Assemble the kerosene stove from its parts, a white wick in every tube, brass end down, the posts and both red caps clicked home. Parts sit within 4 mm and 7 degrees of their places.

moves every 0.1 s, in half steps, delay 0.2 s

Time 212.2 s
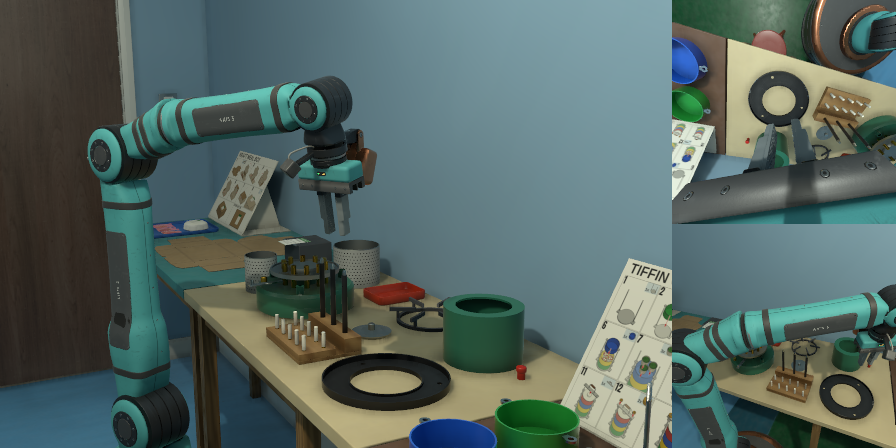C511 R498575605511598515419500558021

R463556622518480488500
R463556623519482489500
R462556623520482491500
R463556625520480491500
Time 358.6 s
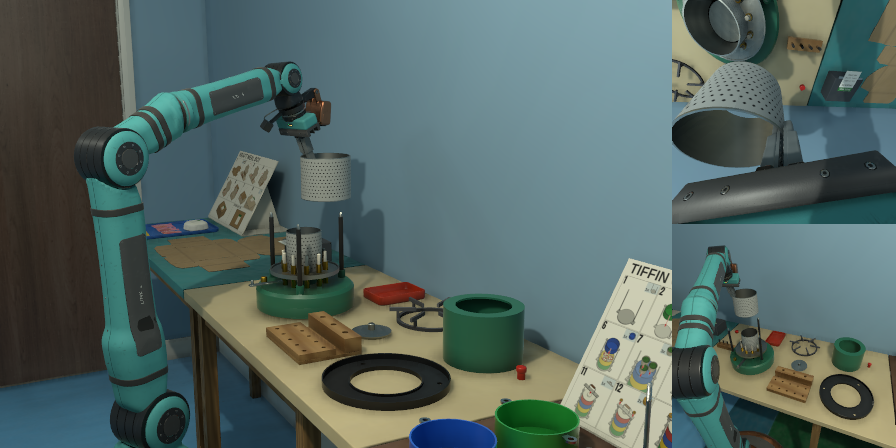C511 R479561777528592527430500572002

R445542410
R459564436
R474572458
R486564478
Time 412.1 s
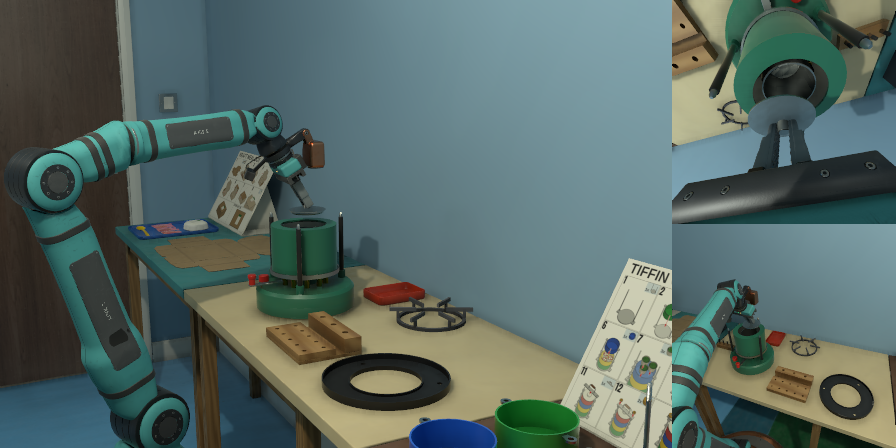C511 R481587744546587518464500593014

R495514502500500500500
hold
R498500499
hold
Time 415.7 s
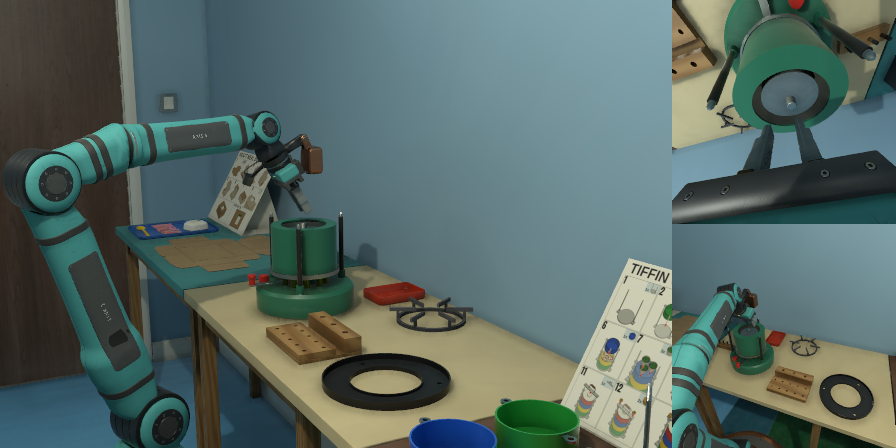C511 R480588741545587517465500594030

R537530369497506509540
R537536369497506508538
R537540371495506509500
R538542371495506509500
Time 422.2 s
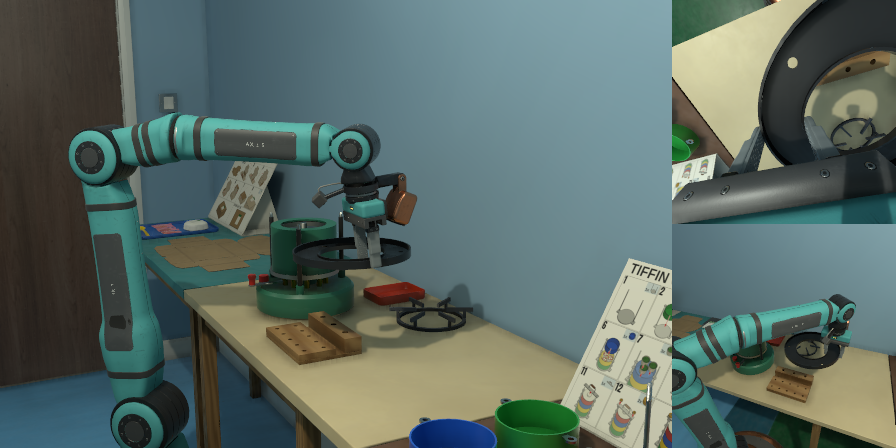C511 R514597643511599503464501593054

R466454631502484501500
R468456633503484499500
R467456631504484500500
R466454632504484500500
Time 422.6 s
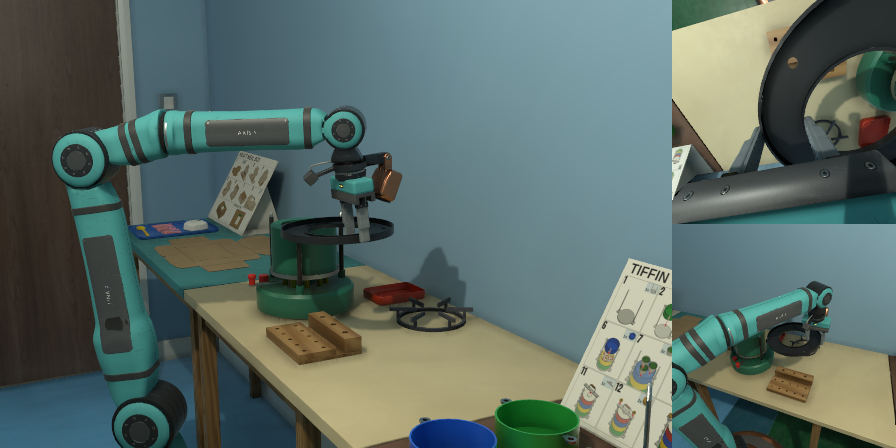C511 R508588668510599503454502589054

R467454633503484502500
R467456634503484502500
R469460634503484502500
R467468634502484501500
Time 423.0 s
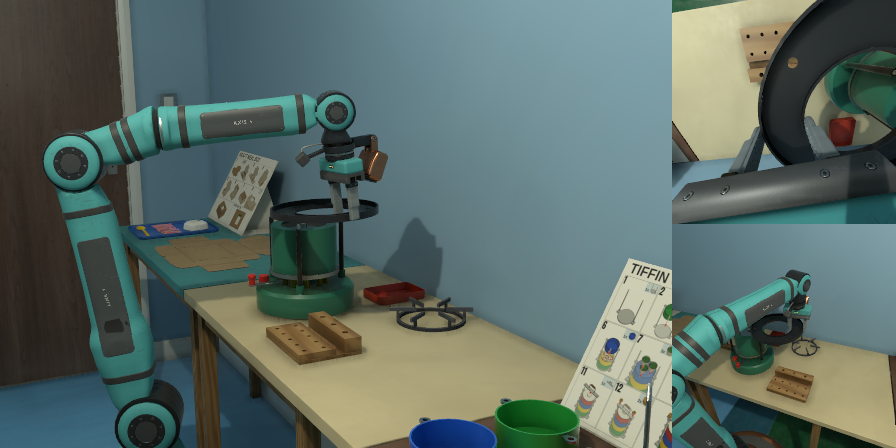C511 R503581690510599505446501584054

R467480635503484499500
R468502630503484500500
R471526618504484501500
R477548589503488502500
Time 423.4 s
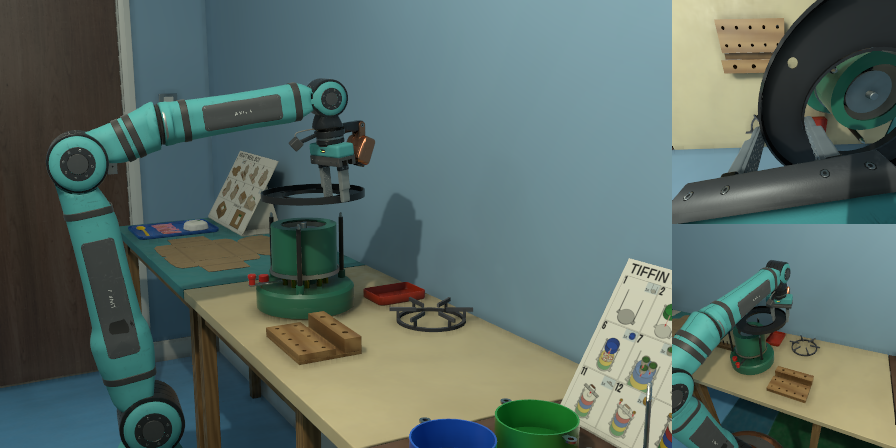C511 R498576710509599505440502580054

R486560561
R492556530
R497544513
R497524503
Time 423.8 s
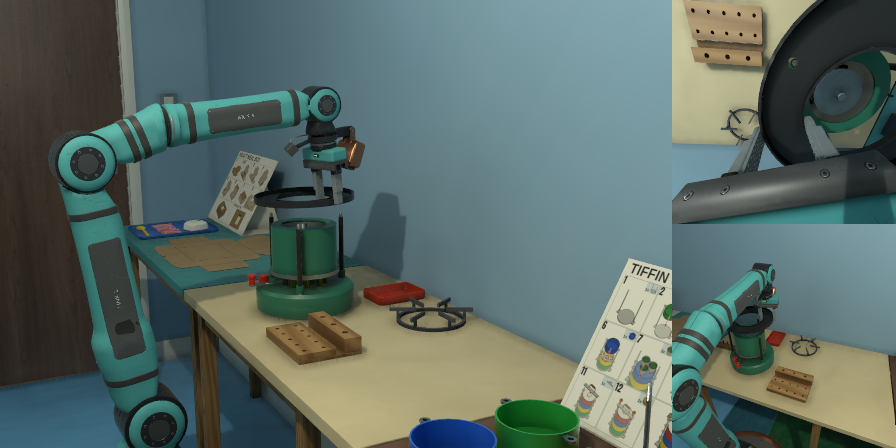C511 R494583726509599506434501575054

hold
hold
hold
R499498499501498501500
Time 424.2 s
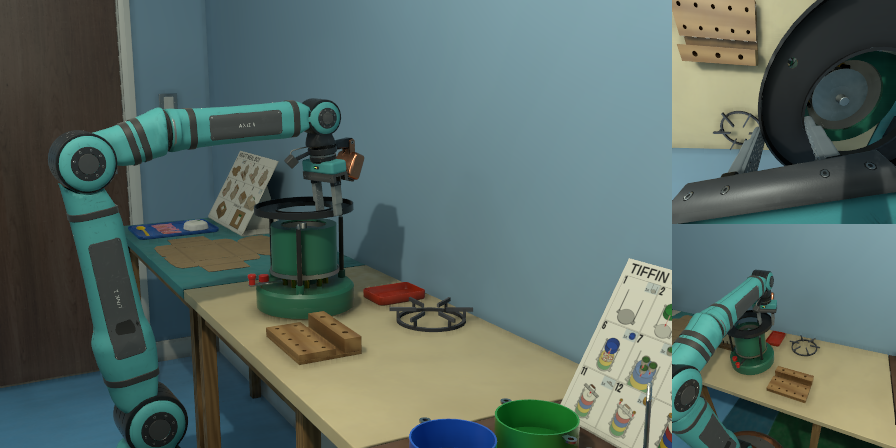C511 R494589728509599507434501575054

R499502499503496503500
R499506499
R499508499503496503500
R499508499
R497508500
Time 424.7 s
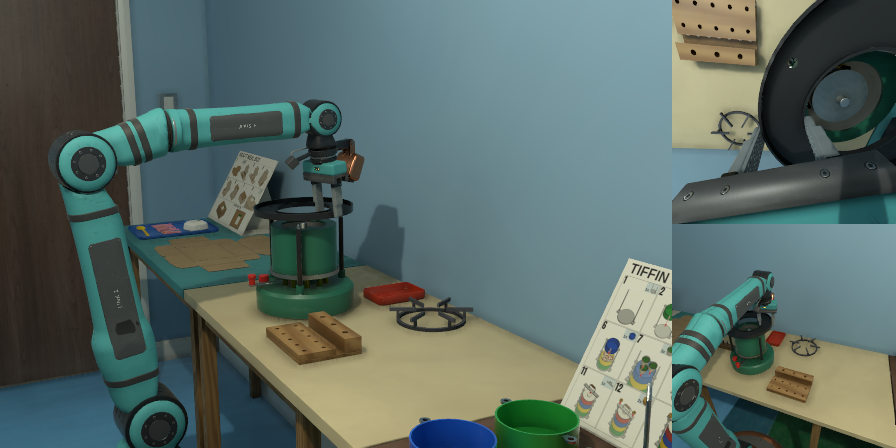C511 R494589728508599507433500574054

R497510500
R497510500
R499510499
R499508499
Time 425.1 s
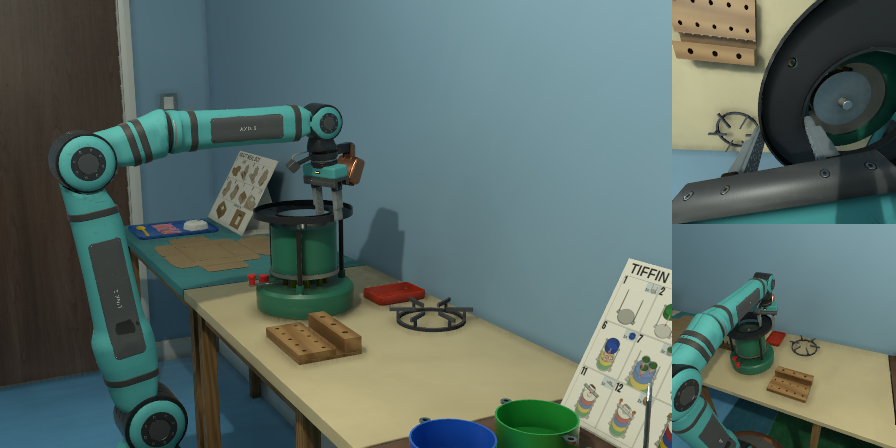C511 R494592728507599508432499573054

R499508499
R497510500
R497510500
hold
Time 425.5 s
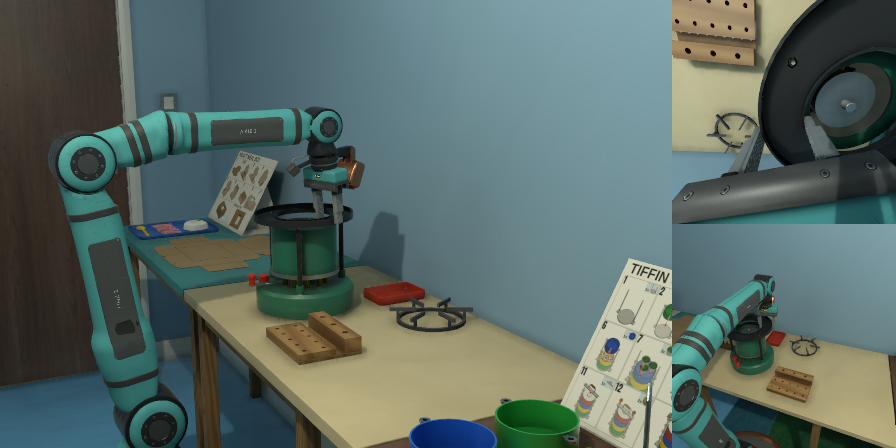C511 R494594728507599508432499573054

hold
hold
R499498499501500499515
hold
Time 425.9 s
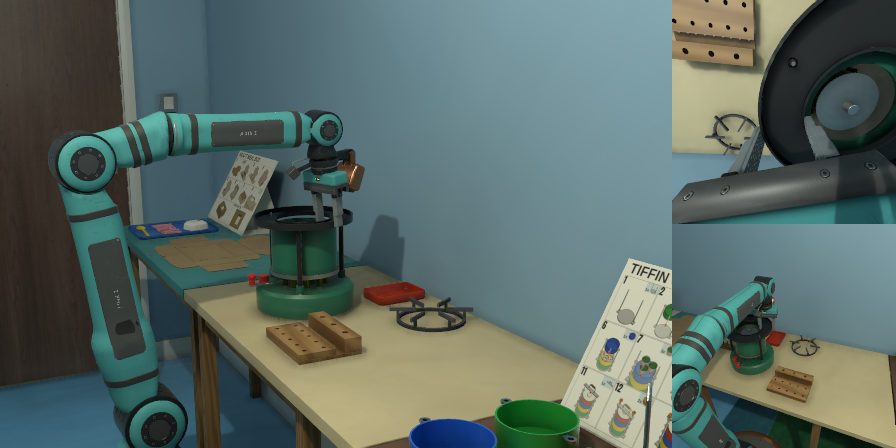C511 R494595728507599508432499573054

hold
hold
R499496499
R499484499
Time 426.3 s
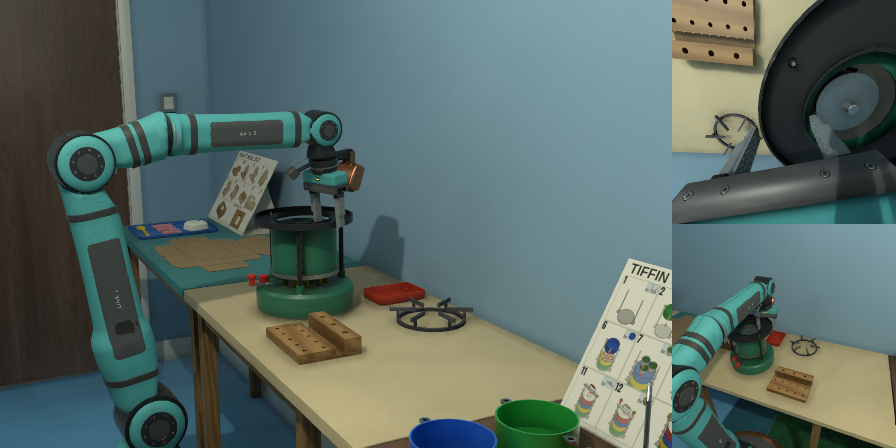C511 R494595728507599508432499573069

R499466499
R506440497500502500500
R517424491
R543430480503506497500
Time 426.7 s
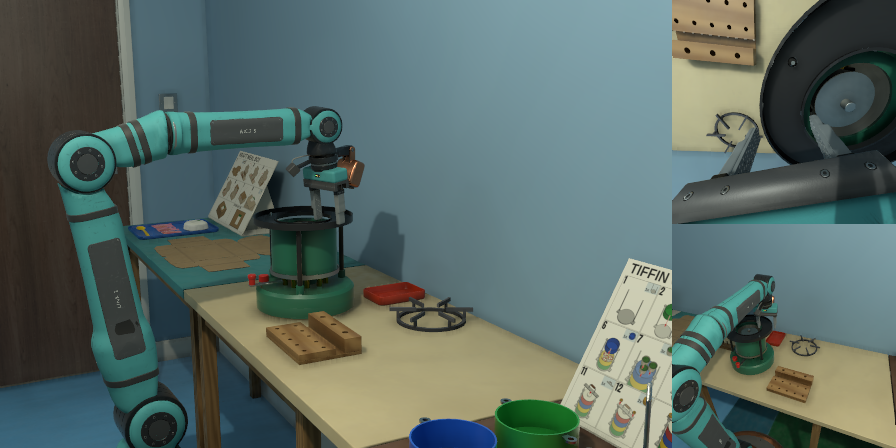C511 R494592728508599508432499573069

R567454469505508494500
R591490459507512493500
R606522452506514490516
R612546449506514490500
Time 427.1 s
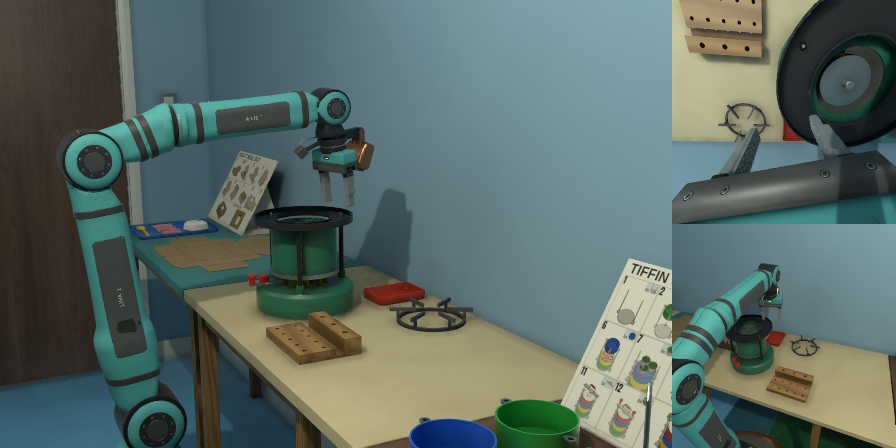C511 R502582725509599510434499576069

R611560449506514489500
R608568450506514489500
R606572452506514489500
R604574452505514489500
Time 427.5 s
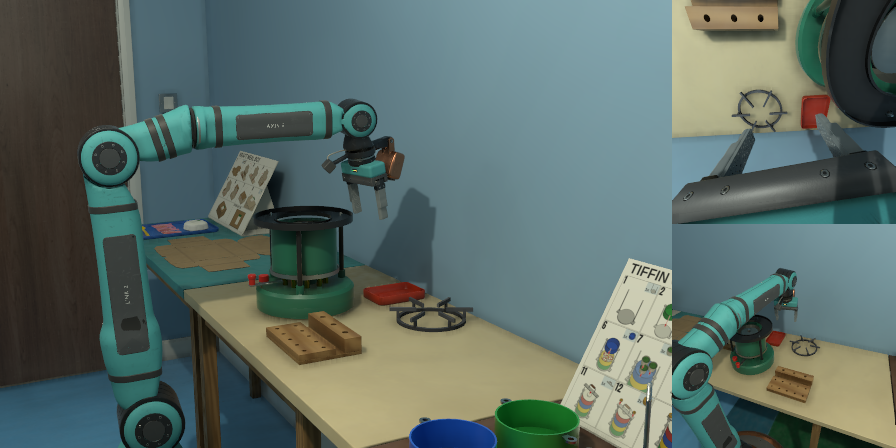C511 R523591716516598513442499581085

R603576452505514489500
R600580454505514489500
R596584457505512489500
R590592459503512490500
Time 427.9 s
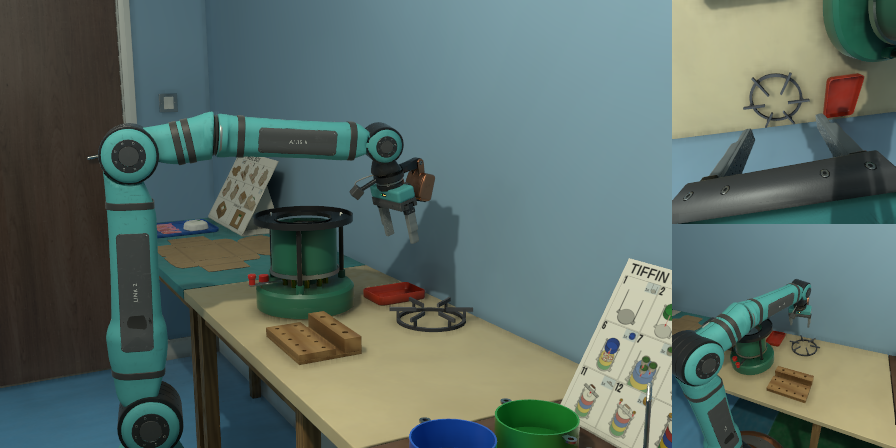C511 R539602709522596515448499585085

R584598463503512490500
R573604468502510492500
R560602473502508492500
R540594480501506494500
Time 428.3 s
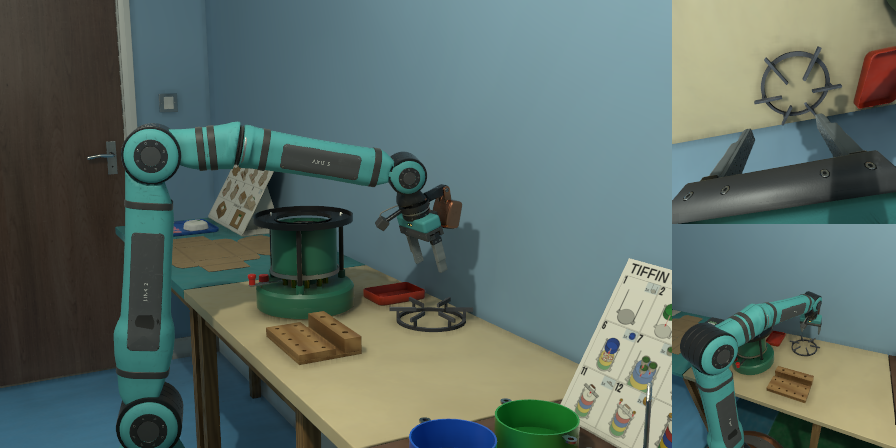C511 R555618702528595515454499589085

R523582489
R510560494
R504542497
R499522497501500498500
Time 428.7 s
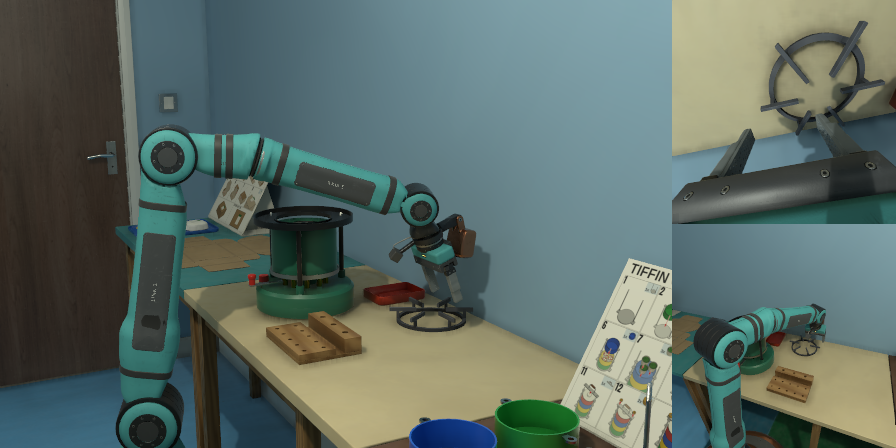C511 R562634699531594515457500590085

R498508499
hold
hold
R497508501
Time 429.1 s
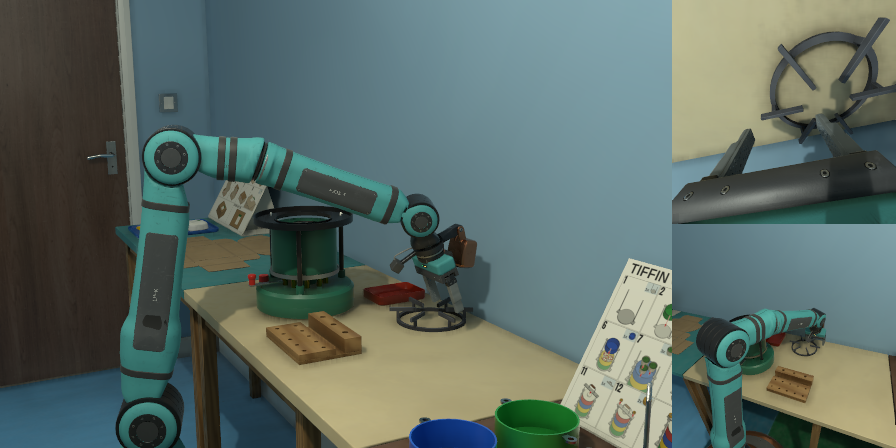C511 R563638698532594515457500590085

R497520501
R497534501
R497538501
R497536501
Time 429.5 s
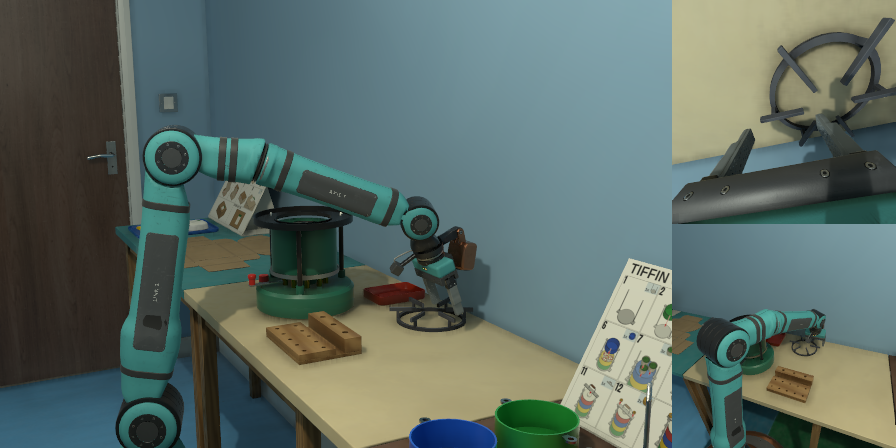C511 R563641698532594515457500590085

R498526499
hold
R498504499
hold
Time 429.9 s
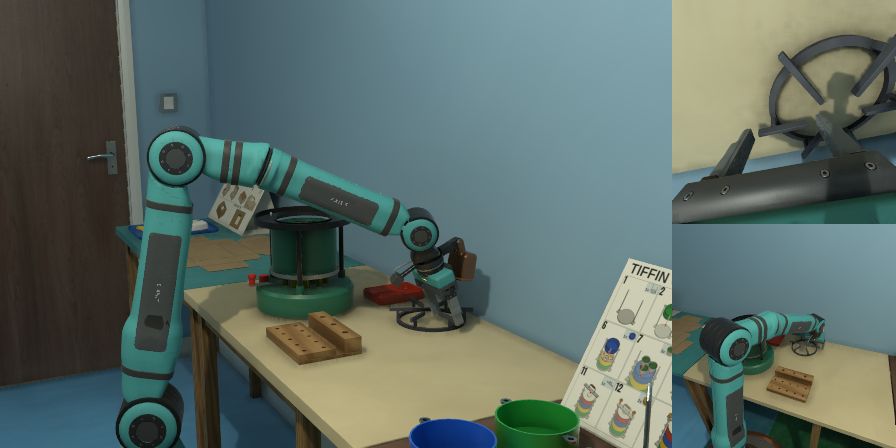C511 R563647698532594515457500590085

R497498501500500500460
R497498501500500500460
R497498501500500500460
R498498499500500500490
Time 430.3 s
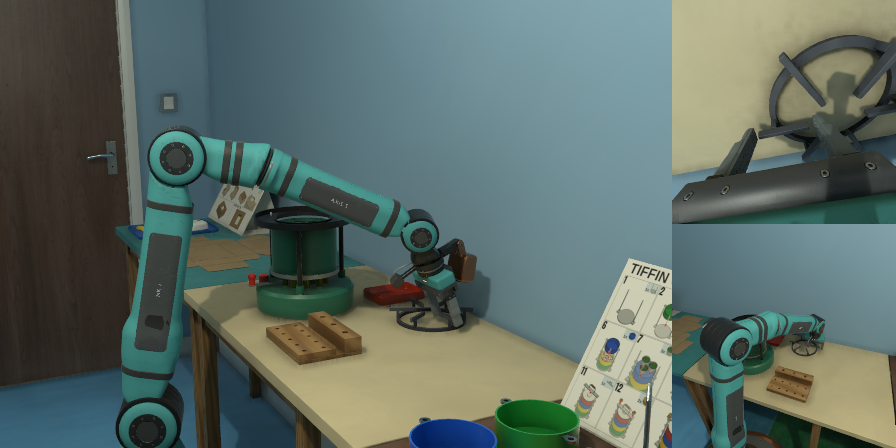C511 R563647698532594515457500590067

R498494499500500500490
R498482499500500500490
R497462501
R497428501
R497396501
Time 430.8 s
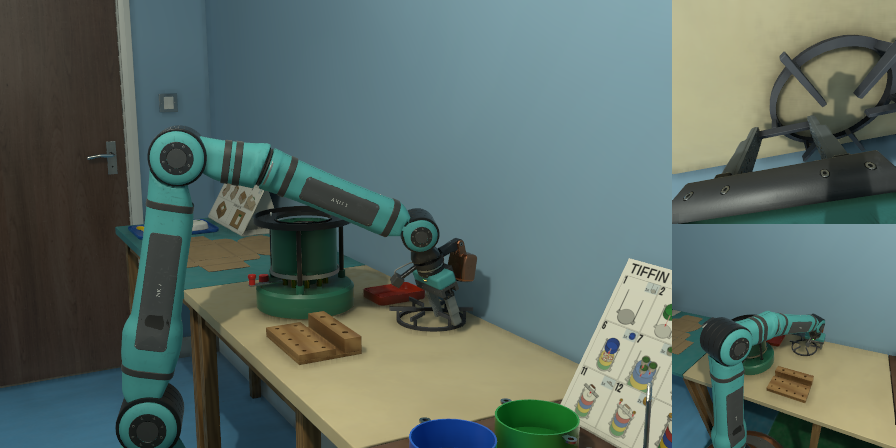C511 R563646698531594515457500590064

R496370500
R493360501
R488358503
R480358508
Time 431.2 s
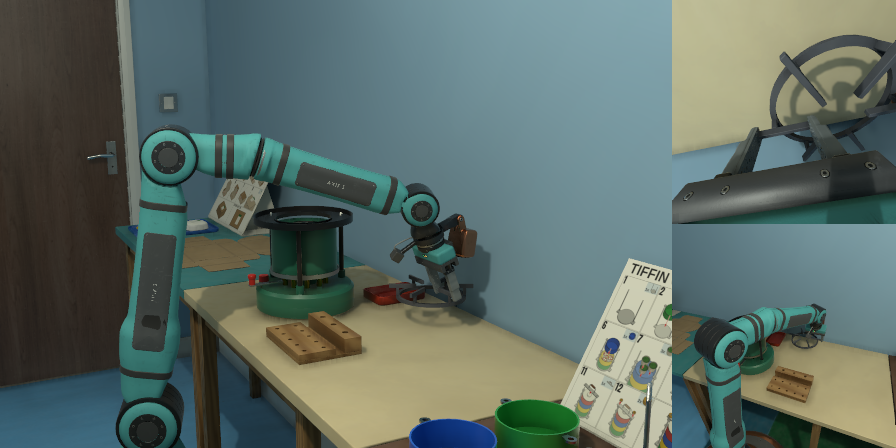C511 R562630698531594515456500590064

R466360515
R453364519
R438374528
R424384532
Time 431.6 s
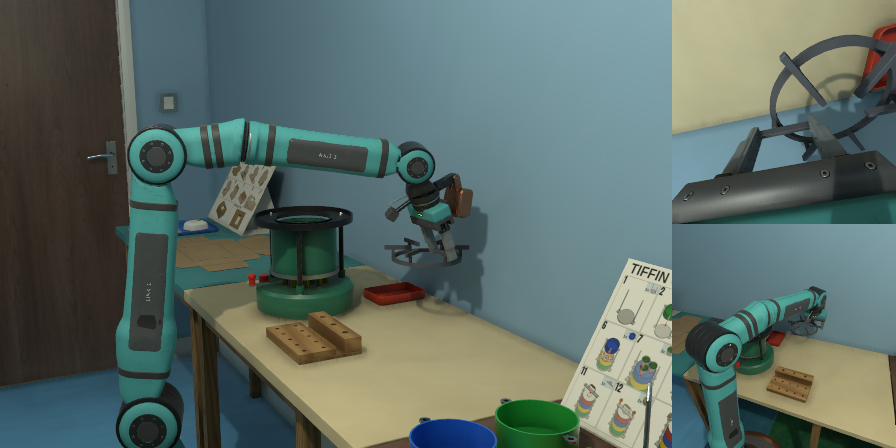C511 R559606700532594515457500590064

R410398539
R399408542
R389422546
R383432548
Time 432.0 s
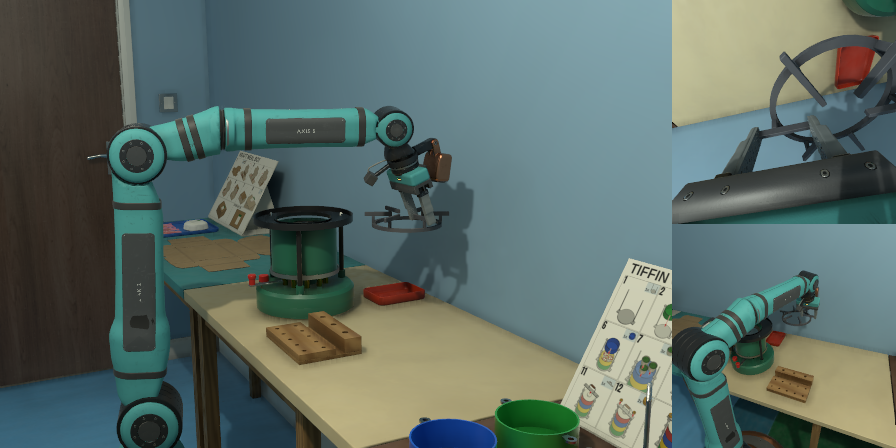C511 R546588705532594515457500590064

R378444550
R375452553
R372460554
R372466554
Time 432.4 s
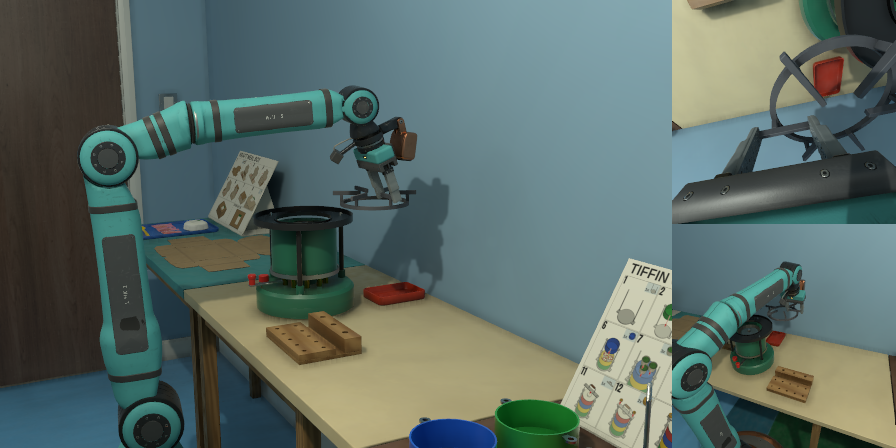C511 R527577714532594515457501590064

R370476553
R372488554
R376510551
R388530548
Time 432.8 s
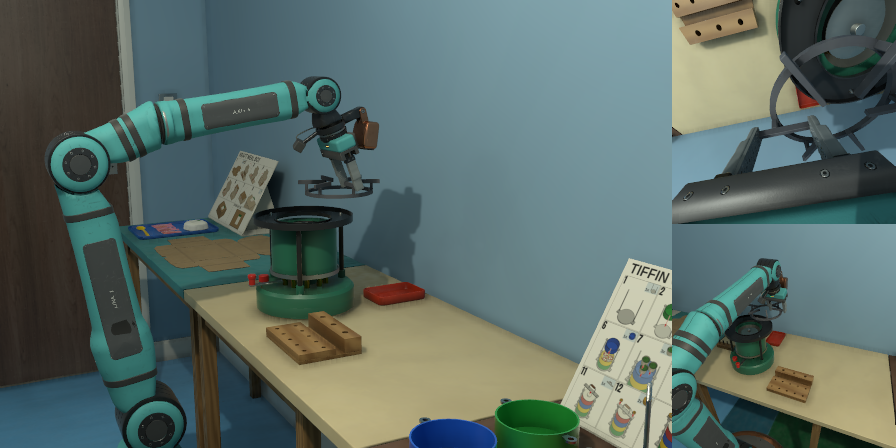C511 R506572723532594514457501590064

R414550536
R442560523
R470556512
R487542505
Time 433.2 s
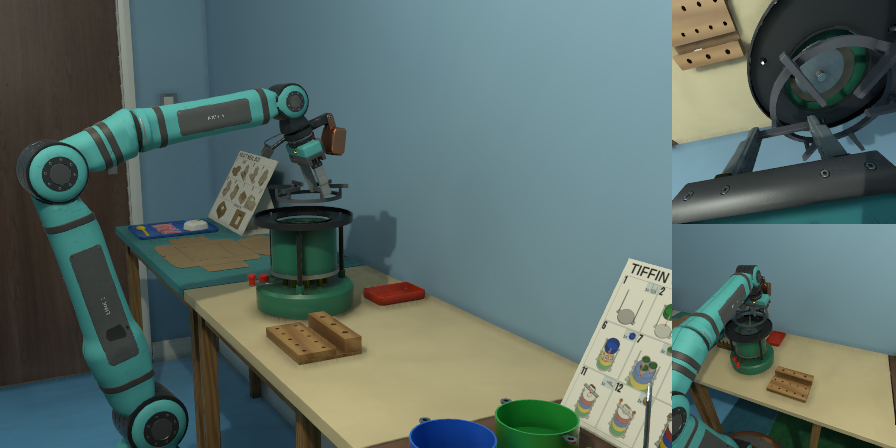C511 R488577730532594515457501590064

R494522499502502501500
R496508498
hold
hold
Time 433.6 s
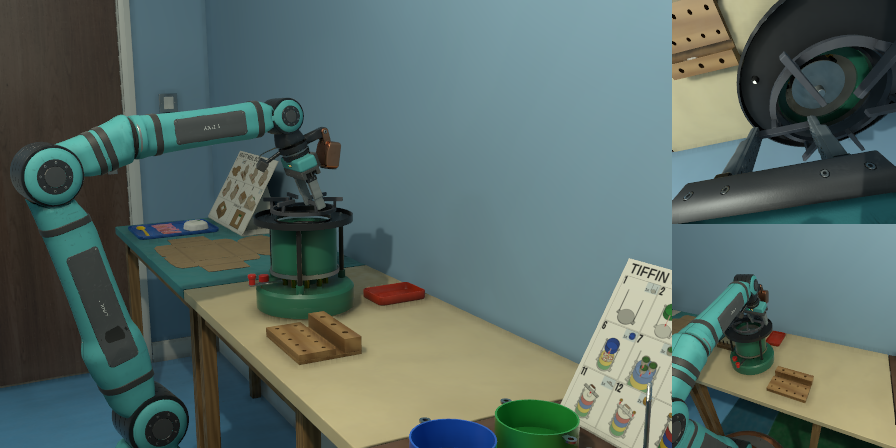C511 R486585731532594515457500590064

hold
R498506499
R498514499503498499500
R498518499
R499516497
